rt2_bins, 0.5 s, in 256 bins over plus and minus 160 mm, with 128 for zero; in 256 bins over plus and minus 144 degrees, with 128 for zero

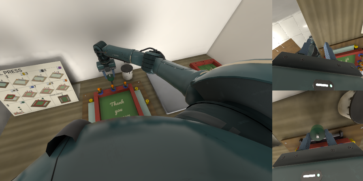R 604 -123 900, 0 -1 -100, -22 -98 1, 47. L 318 351 1036, -1 0 -100, 71 -71 -1, 45. Base. Head -31 53. Camera 93 -38 1365, 52 -31 -80, -51 -86 0

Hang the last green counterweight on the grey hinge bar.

0 128 128 127 128 128 128 100 128 128 128 128 128 128 150 128 128 128 128 128
